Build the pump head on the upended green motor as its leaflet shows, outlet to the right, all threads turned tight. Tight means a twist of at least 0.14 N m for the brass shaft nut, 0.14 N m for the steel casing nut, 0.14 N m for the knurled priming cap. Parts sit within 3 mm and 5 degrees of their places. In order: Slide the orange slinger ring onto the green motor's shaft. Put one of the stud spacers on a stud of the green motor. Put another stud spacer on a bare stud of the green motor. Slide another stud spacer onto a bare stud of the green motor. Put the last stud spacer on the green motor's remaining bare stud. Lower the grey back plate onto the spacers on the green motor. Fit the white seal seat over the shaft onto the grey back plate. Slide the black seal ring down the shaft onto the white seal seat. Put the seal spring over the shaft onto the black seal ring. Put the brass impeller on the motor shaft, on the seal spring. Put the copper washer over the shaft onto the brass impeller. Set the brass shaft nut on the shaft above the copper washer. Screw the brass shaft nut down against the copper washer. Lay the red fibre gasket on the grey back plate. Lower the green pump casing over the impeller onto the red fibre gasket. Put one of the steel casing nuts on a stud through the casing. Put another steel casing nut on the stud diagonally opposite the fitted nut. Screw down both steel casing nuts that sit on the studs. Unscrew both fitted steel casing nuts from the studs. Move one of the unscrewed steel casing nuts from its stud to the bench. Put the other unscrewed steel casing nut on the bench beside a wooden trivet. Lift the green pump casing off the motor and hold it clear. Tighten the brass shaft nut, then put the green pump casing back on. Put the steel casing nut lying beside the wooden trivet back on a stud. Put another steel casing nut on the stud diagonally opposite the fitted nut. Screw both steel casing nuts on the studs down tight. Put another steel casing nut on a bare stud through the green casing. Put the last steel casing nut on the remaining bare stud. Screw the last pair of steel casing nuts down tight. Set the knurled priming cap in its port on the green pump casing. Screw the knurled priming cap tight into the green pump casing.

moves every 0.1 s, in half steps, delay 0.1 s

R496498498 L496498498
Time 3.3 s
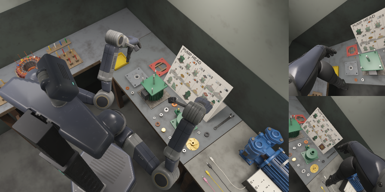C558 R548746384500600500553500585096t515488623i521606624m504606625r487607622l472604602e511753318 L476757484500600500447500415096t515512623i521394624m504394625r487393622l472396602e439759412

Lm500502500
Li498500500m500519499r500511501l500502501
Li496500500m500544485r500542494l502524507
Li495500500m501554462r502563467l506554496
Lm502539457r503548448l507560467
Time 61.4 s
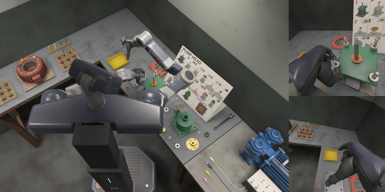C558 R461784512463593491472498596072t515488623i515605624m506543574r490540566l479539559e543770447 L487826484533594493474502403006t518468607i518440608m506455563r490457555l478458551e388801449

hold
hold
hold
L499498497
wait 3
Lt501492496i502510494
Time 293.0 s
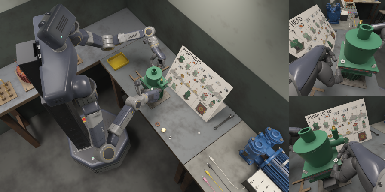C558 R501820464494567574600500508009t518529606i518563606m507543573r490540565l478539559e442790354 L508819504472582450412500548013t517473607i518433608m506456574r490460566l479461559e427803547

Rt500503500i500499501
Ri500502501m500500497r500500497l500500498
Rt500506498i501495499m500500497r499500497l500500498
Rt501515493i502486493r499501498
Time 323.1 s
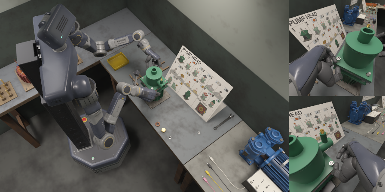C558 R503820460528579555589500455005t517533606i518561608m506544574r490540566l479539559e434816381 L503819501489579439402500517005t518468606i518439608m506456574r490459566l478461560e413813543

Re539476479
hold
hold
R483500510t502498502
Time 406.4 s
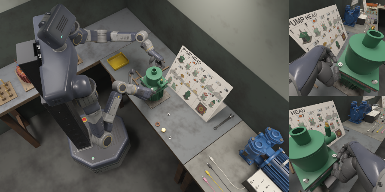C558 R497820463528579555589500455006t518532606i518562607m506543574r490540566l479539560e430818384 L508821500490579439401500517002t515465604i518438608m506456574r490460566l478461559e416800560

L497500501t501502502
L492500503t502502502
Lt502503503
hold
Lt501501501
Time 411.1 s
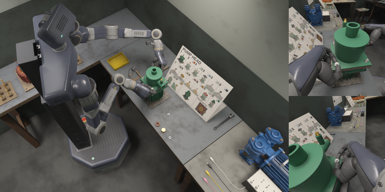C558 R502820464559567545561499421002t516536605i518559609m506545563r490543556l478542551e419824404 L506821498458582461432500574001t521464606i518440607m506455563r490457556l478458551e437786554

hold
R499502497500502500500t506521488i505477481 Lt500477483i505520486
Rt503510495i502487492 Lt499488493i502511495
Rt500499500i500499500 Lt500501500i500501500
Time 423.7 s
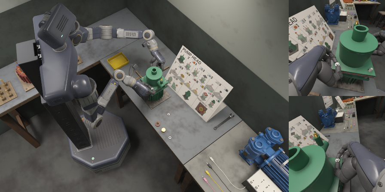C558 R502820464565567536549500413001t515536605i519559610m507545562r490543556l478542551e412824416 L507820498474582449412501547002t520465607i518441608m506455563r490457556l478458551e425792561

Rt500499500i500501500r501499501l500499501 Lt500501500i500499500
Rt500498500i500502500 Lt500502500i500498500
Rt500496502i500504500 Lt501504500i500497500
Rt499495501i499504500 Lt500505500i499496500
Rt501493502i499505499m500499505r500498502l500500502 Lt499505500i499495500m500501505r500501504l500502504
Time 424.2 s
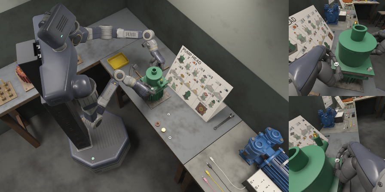C558 R502820464565567536549500413004t516534605i518562609m507544563r491542557l478541552e412824416 L506820497473582449412501548007t520468607i518438608m506455563r490457556l478458551e425792561

Rt501493502m500499507r500499506l501498505 Lt498503500m500502507r500501503l500501503
R500502500500498500500t502495502i499501498m500500506 Lt498501500m500502508r500502506l501502505
R500502500503486499500t502498502i500498499m500500506r499500507l501499506 Li500498501m500500506r500501504l501500503
R502502501503474499500t502502500i501494498m500500503r499500503l501500503 L500500500500498500500m500499504l500500503
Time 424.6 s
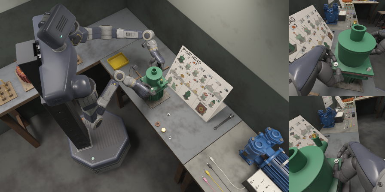C558 R502820464564567537550500414009t517530605i517565608m507543571r491540562l479539557e412824416 L506820497473582450413501548011t518472607i517434607m506457571r490459561l478460555e425792561

R503500499503468499500t501509497i502489496m500500499r500500499l500500499e550494408 L500502500500488500500t499500500r500500502l500500502
R501500498503466497500t501514493i503486493m500500497l500500497 L498502499500476500500m500500501r500500502
R499498497503466497500t499497502i499504502m500500502r500500502l500500501e545476404 L496502498500470500500t499499500m500500501r500500502l501500501e469510513
R499498497503466499500i498505503r500500502l500500502 L496502498500468500500i499499500r500500502l501500501
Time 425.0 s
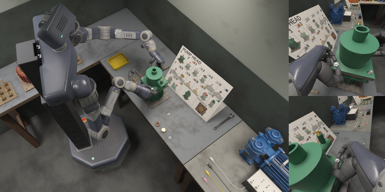C558 R502820465554565553570501428002t519534605i519559606m507543571r490540563l479539557e423823396 L506820497479582446407501538011t518471606i518434608m506456574r490459564l478460558e422794562

R499498497503466499500t499495502i498506503r500500502 L496502500500470500500t499500500
R499500497503466499500i499503501r500500501l500500501 L496502500499470502500l500501501
R499502497503466499500t500499500 L496502498499470502500t500499500i500501500
R499502497503466497500t500501500 L496502498500472500500t501495498i501506498m500500498r500500499l500500499
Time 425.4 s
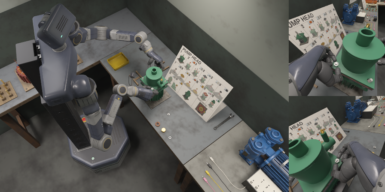C558 R502820465539563567586501448009t518529607i518563608m507543574r490540566l478539559e430815378 L506820497491582443401500516011t517470606i517433607m506456574r490460566l479461559e416796563

R501502498503468497500t500501499 L498502499500482500500t502487495i503514494m500500497r500500497l501500498
R500502500503468499500 L498500499500492500500t502479489i504520488m500500497l501500497
R500502500503466499500 Lt502480489i504520488m500500497r500500497l501500497
R500502500503466499500 L498498499500502500500m500500497r500500497
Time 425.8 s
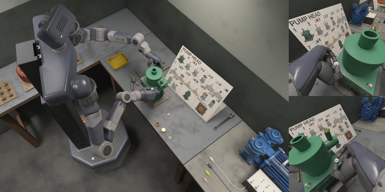C558 R501820465523561576596501471008t518531606i518564607m507543574r490540566l478539560e434805364 L506821497497582442400500505001t519464604i519439606m506456571r490460563l479461557e413798563

R500502500501468498500 L501500498500514500500m500500497l501499498
R502502501501470498500 L501500498500526500500t503480486i505522485m500500497r500500497l500499498
R502502501500472500500i500500501 L501502498500532500500m500500497l500500498
R502502501500474500500t500504500i500497501 L499500497500532500500m500500497r500499497l500500498
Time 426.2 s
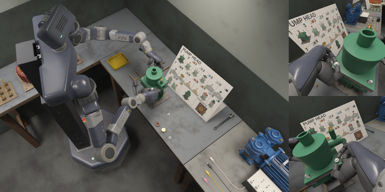C558 R501820465505561579600500494008t518531606i518564607m507543574r490540566l478539560e441791354 L506820497490582443402500518001t519463605i518439607m506456567r490460559l479460554e415797563

R502500501502484501500i501496500 L499500497501522498500
Rt500504500i501495500 L498500495501512498500t501479485m500499498l500499499e513490501
Rt500500501i501495500 L495500496500508500500
Rt500498500i499500500 L496500494500506500500t500479484m500499498r500499499l500499499
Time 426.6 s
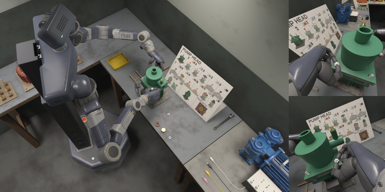C558 R501820465497560580600500504003t518534606i519560608m507543574r490540566l478539560e447781351 L506821498483582445405501531001t521464606i518439607m506455564r490459557l479460552e419794563

R497500501500504500500t501508495i501491494m500500498r500500498l501500499 L496500494500506500500
R496500500498508499500t502519489i503483488m500500497r500500497l501500497 L496500494500508500500
R496500500500510500500t503524484i505478484m500500497r500500497 L496500494500508500500r499499499l500499499
R496500498500510500500m500500497r500500497l501500497 L496500494500508500500
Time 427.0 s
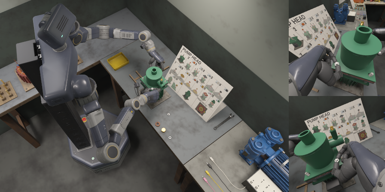C558 R501820465500561579600500500002t518534606i519559607m507543572r490540564l479539557e445784351 L507821498481582446406501535001t521464606i518439606m506455562r490458556l478459551e420794563

R498500499501508498500t504525484i505476483m500500497r500500497 L496500494500508500500
R498500499500508500500i505475482m500500497r500500497l500500498 L496500494502508501500
R498500499500510500500m500500497r500500497l500500498 L496500494502508501500
R498502499500510500500 L496500494499508502500
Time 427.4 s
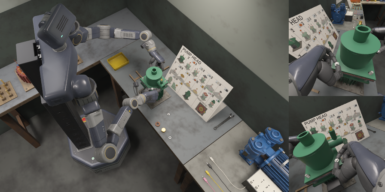C558 R501820465505560580600500494001t517535606i519559609m507543568r490540560l479539555e442789353 L507821498479582447408501539001t521464606i518439606m506455562r490457556l478458550e422793563

R498502499500510500500i505475480m500500497r500501497l500501498 L496500494499508502500
R498502499500510500500 L496500494500508500500
R498502499500510500500 L496500494500508500500
R500500500500510500500i505475480m500501498r499501499l500501499
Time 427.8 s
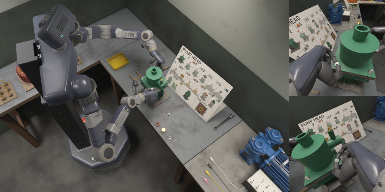C558 R501820465510560579599500487001t517535606i519559609m507543565r491541557l479540552e438794355 L507821498476582448410501543001t522464606i518440606m506455562r490457556l478458550e423792562

R500500500501512498500
R498500499499510497500 L496500494500504500500t498478483i505520486
R500502500498506499500m500501499r500502499l500501499
R500502500
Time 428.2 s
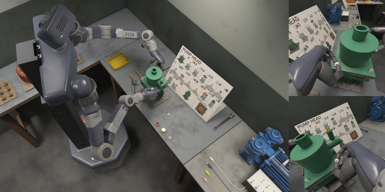C558 R501820465516561578598500480002t517535606i519559609m507544563r490542557l478541552e435799359 L507821498475582448410501544001t522464606i518439606m506455562r490457556l478458550e424792562

hold
hold
R500502500501502498500e501504503 Lt498488493i502512494
R498502499501504498500 Lt500501500i500501500
R498502499500504500500 Lt500502500i500499500
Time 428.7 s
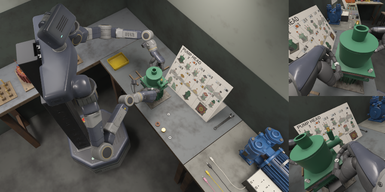C558 R501820465517560578598500479002t517535606i519559609m507545562r490543556l478542551e435799359 L506821498475582448410501545002t521464606i518439606m506455562r490457556l478458550e424792562

R500502500500504500500 L496498500t500503500i499497500
R500502500500506500500 L500492522t500503500i499496500
L507486542t499506501i499495500m500501503r500501502l500501501
R498502499500504500500 L505488535t498505501m500501506r501503503l501503503
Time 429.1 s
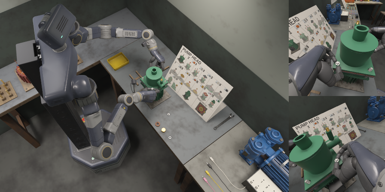C558 R501820465519560578597500476002t517535606i519559609m507545562r490543556l478542551e434801360 L507820500475582448411501545007t521468606i518436607m506455562r490457556l478458551e424792562

R498502499500504500500 Lt497504500i500499501r500502506l500501504
R498502499498506499500 Lm500500506r500501504l500500505
Lt498501500m500500506r500500503l501501505
R500502500500504500500i506475478 Lr500500502
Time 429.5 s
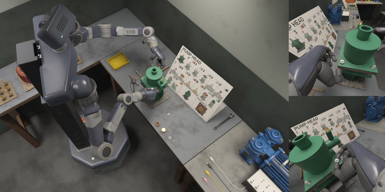C558 R501820465521561577597500474002t517535606i519559609m507545562r490543556l478542551e433803362 L507819503475582448411501545013t518473606i518434608m506456571r490460562l478460557e424791563

R500502500501504498500 Lm500500503r500500502l501501503
R498502499501506498500 Lr500500502
Lr500500502
R498502499500504500500 Lr500500502
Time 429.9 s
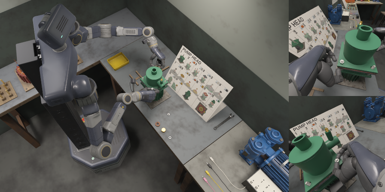C558 R501820465523560577596500471002t516535606i518559609m507545562r490543556l478542551e432804363 L507819503475582448411501545013t518473606i518434608m506456574r490460564l479461559e424791563

R498502499500504500500
R498502499500506500500t506524485
hold
R498502499498504499500
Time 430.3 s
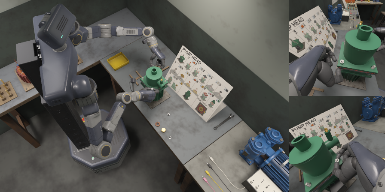C558 R501820465525560576595500469002t516535606i518559609m507545562r490543556l478542551e431805364 L507819503475582448411501545013t518473606i518434608m506456574r490460566l479461560e424791563

R498502499498506499500
hold
R498502499500504500500
R498502499500504500500
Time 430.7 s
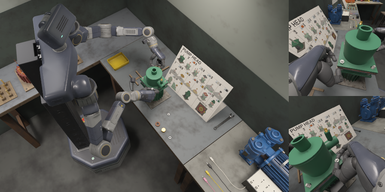C558 R501820465526560575594500467002t516535606i518559609m507545562r490543556l478542551e431806365 L507819503475582448411501545013t518473606i518434608m506456574r490460566l479461560e424791563

R498502499500504500500
R498502499500504500500
hold
hold
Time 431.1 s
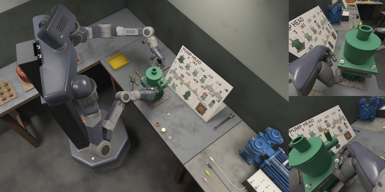C558 R501820465528560575594500465002t516535606i518559609m507545562r490543556l478542551e430807366 L507819503475582448411501545013t518473606i518434608m506456574r490460566l479461560e424791563

hold
R498502499500504500500
R498502499500506500500
hold
R498502499500504500500
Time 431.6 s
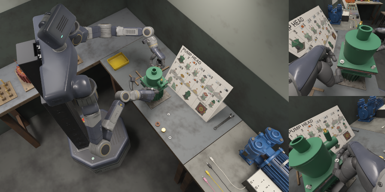C558 R501820465529560574593500463002t516535606i518559609m507545562r490543556l478542551e430808367 L507819503475582448411501545013t518473606i518434608m506456574r490460566l479461560e424791563

R498502499500506500500
hold
R498502499499504497500
R498502499499506497500
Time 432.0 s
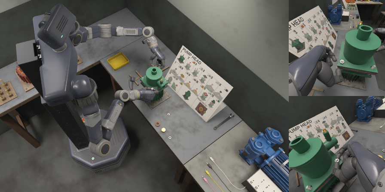C558 R501820465531560573592500461002t516535606i518559609m507545562r490543556l478542551e429809368 L507819503475582448411501545013t518473606i518434608m506456574r490460566l479461560e424791563

R498502499500506500500
Rt506523486e507502505
R498502499500504500500e513498501
R498502499500506500500e514496502
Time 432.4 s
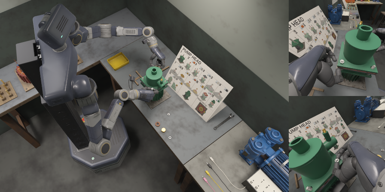C558 R501820465533560573591500458002t516535606i518559609m507545562r490543556l478542551e429810369 L507819503475582448411501545013t518473606i518434608m506456574r490460566l479461560e424791563

Re512498503
R498502499498504499500
R498502499500506500500
R498502499500506500500
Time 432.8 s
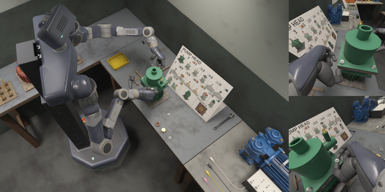C558 R501820465535560571590500456002t516535606i518559609m507545562r490543556l478542551e432810369 L507819503475582448411501545013t518473606i518434608m506456574r490460566l479461560e424791563

hold
R498502499500504500500
R498502499500506500500
hold
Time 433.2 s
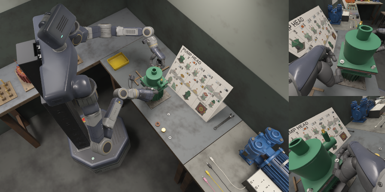C558 R501820465537560571588500453002t516535606i518559609m507545562r490543556l478542551e431811371 L507819503475582448411501545013t518473606i518434608m506456574r490460566l479461560e424791563

R498502499498504499500
R498502499498506499500
Rt507523487i507475477
R498502499500504500500
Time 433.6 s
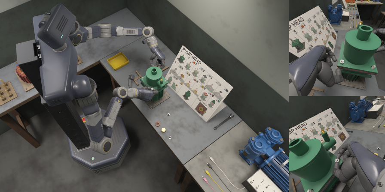C558 R501820465539561569587500451002t516535606i518559609m507545562r490543556l478542551e431812373 L507819503475582448411501545013t518473606i518434608m506456574r490460566l479461560e424791563

R498502499500504500500
hold
hold
R498502499501504498500
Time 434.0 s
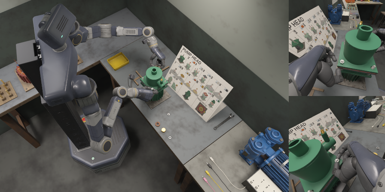C558 R502820465540561569586500450003t516535606i518559609m507545562r490543556l478542551e430813373 L507819503475582448411501545013t518473606i518434608m506456574r490460566l479461560e424791563

hold
R498502499500506500500
hold
R498502499500504500500
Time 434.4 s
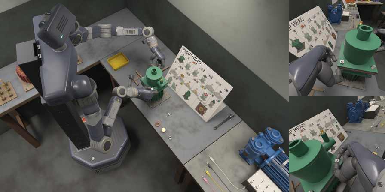C558 R502820465542560568585500447003t516535606i518559609m507545562r490543556l478542551e430813375 L507819503475582448411501545013t518473606i518434608m506456574r490460566l479461560e424791563

R498502499500504500500
R498502499498506499500
hold
R498502499500504500500
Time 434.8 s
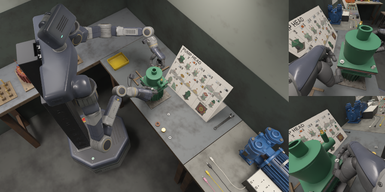C558 R502820465544560567584500446003t516535606i518559609m507545562r490543556l478542551e430814376 L507819503475582448411501545013t518473606i518434608m506456574r490460566l479461560e424791563

R498502499500504500500
R498502499500506500500
hold
R498502499500504500500
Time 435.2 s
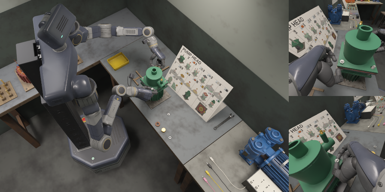C558 R502820465545560566583500444003t516535606i518559609m507545562r490543556l478542551e429815377 L507819503475582448411501545013t518473606i518434608m506456574r490460566l479461560e424791563

R498502499500506500500
hold
R498502499500504500500
R498502499500504500500
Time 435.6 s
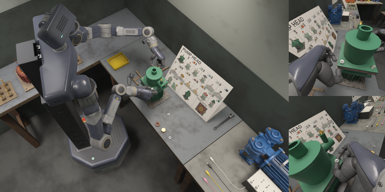C558 R502820465546560565581500442003t516535606i518559609m507545562r490543556l478542551e429816379 L507819503475582448411501545013t518473606i518434608m506456574r490460566l479461560e424791563

R498502499500506500500
Rt508524488i507475477
R498502499498504499500
hold
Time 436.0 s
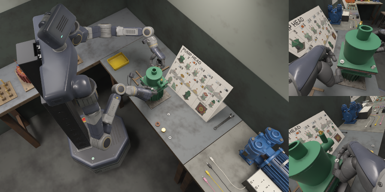C558 R502820465548560564580500440003t517535606i518559609m507545562r490543556l478542551e429816380 L507819503475582448411501545013t518473606i518434608m506456574r490460566l479461560e424791563

hold
R498502499500504500500
R498502499500506500500
R498502499500506500500
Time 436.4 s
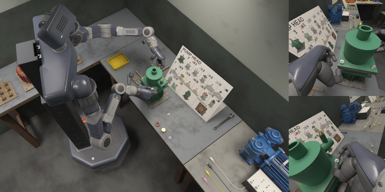C558 R502820464549560563579500439003t517535606i518559609m507545562r490543556l478542551e428817381 L507819503475582448411501545013t518473606i518434608m506456574r490460566l479461560e424791563

R498502499500506500500
R498502499500506500500
R498502499500506500500
R498502499500506500500
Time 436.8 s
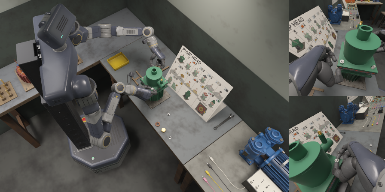C558 R502820464551560561577500436003t517535606i518559609m507545562r490543556l478542551e428818383 L507819503475582448411501545013t518473606i518434608m506456574r490460566l479461560e424791563

R498502499500506500500
R498502499498506499500
R498502499498506499500
R498502499500506500500
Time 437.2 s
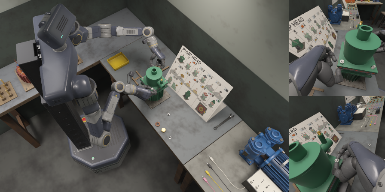C558 R502820464553561559575500434003t517535606i518559609m507545562r490543556l478542551e427819385 L507819503475582448411501545013t518473606i518434608m506456574r490460566l479461560e424791563

R498502499500506500500
R498502499500506500500
R498502499500506500500
R498502499500506500500
